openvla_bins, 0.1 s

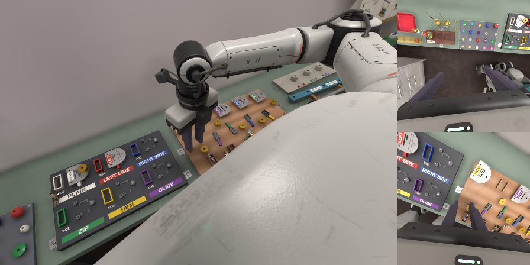R -14 30 558, 0 61 79, 69 -57 44, 33. L -505 241 74, 0 61 79, 74 -53 41, 128. Base. Head -42 52. Camera 511, 0 -61 -79

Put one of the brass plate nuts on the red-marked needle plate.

134 129 130 128 122 119 66 128 128 128 128 128 128 255 128 128 128 128 128
